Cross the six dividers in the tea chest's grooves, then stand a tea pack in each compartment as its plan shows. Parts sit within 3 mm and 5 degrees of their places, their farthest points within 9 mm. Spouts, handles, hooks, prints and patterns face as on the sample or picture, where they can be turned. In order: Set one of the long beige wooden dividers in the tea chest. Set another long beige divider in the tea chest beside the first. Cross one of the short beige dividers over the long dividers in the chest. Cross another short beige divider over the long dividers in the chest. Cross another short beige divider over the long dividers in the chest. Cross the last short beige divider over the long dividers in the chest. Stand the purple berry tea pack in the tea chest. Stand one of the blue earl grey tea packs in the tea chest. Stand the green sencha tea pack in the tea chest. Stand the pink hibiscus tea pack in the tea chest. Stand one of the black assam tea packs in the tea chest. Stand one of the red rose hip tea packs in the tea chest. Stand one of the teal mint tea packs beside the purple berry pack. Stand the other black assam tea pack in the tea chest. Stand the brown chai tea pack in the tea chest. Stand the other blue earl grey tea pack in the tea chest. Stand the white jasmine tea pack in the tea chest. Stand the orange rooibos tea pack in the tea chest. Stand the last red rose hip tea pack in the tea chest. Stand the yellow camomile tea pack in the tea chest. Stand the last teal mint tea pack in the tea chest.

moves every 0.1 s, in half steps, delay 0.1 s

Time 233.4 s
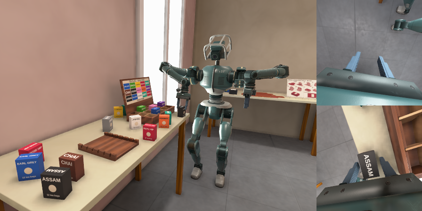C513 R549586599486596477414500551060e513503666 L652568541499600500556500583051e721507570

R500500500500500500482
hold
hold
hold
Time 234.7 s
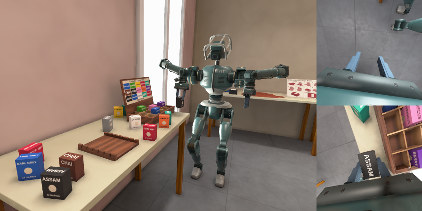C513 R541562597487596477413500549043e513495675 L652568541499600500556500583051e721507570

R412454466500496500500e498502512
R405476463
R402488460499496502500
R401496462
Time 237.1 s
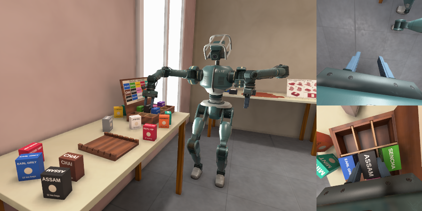C513 R481581574488597477410499543043e515515656 L652568541499600500556500583051e721507570

R500512500
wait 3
R500500500
R500504500500500500508
hold
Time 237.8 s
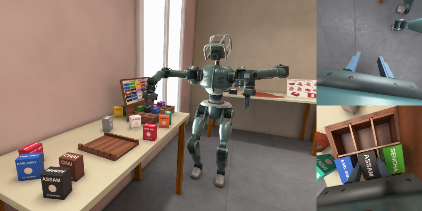C513 R481583574488597477410499543043e515516656 L652568541499600500556500583051e721507570

hold
hold
R500494500
R500472500
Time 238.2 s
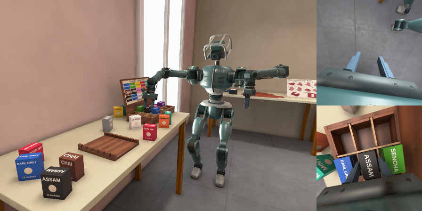C513 R481583574488597477410499543051e515516656 L652568541499600500556500583051e721507570

R501448503
R507428516503500497500
R515422534508500497500
R526440559510500495500
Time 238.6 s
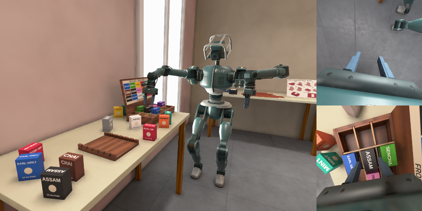C513 R483569578489597479410499543051e514509660 L652568541499600500556500583051e721507570

R534462584513500494500
R538482596513500494500e478472584
R542494598513500494500e481484583
R544500598513500494500e484496582
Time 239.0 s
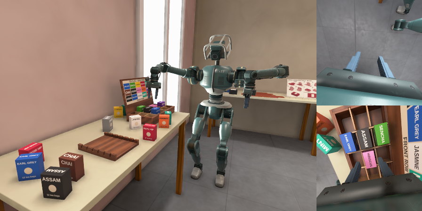C513 R491564596493599488410499543051e509504677 L652568541499600500556500583051e721507570

R544502598513500494500e488502577
R541506595514500492500
R538510585511500494500
R530514567510500495500
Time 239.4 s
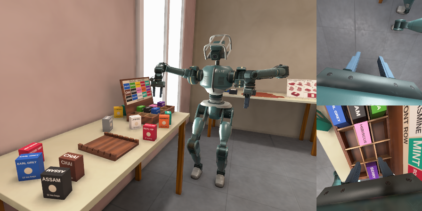C513 R500565616497600496410499543051e508505693 L652568541499600500556500583051e721507570

R520516544508500497500
R509512521
hold
hold
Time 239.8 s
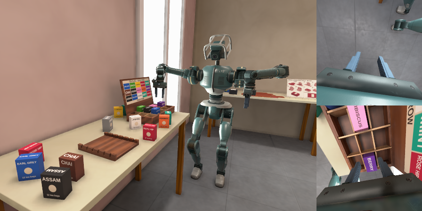C513 R503567622498600499410499543051e508507698 L652568541499600500556500583051e721507570

R500500500
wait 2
B502502497
B504505494
B505508492
B506509490
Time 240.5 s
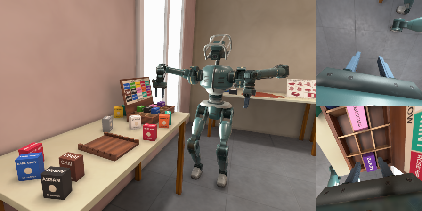C513 R503567622498600499410499544051e509507698 L651568539499600500557500582051e720507566

B508511487
B509512485
B511514483
B512516481
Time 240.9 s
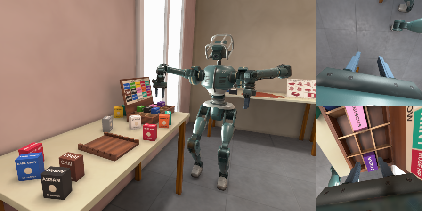C513 R503567622498600499412499547051e513507697 L648568533499600500560500580051e718507557

B514519478
B515520476
B516521474
B517523472
